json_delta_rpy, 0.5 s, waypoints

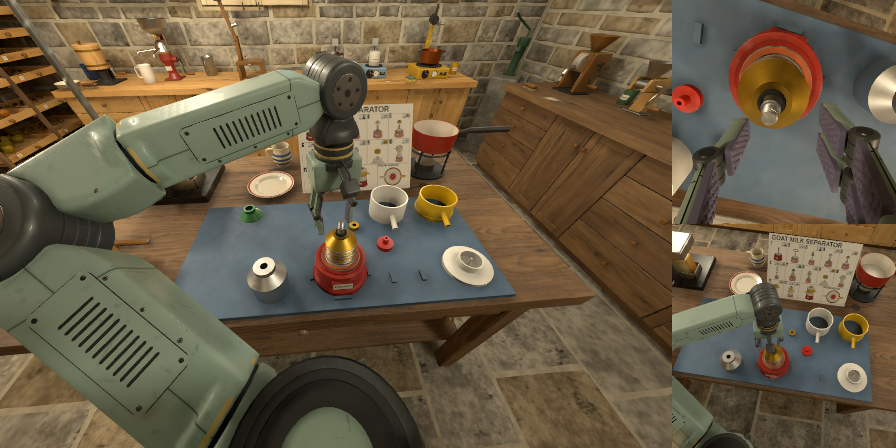R 581 -32 200, 0 1 -100, -27 96 1, 56. Base. Head -5 45. Camera 237 -7 528, 70 -6 -71, -9 -100 0

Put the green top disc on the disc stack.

{"arm": {"position": {"x": 131.1, "y": 145.2, "z": -51.6}, "rotation": {"roll": 0.0, "pitch": 0.1, "yaw": 0.0}}}
